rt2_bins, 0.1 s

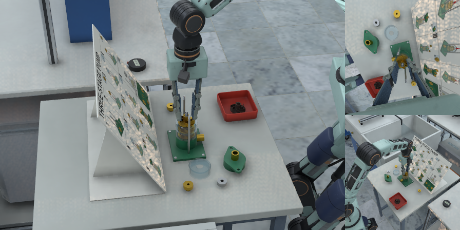R 525 201 119, 0 0 -100, 97 22 0, 29. Base. Camera 466 1402 1059, 6 -78 -62, -100 -8 0

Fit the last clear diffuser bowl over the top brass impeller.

0 128 128 130 128 128 128 198 128 128 128
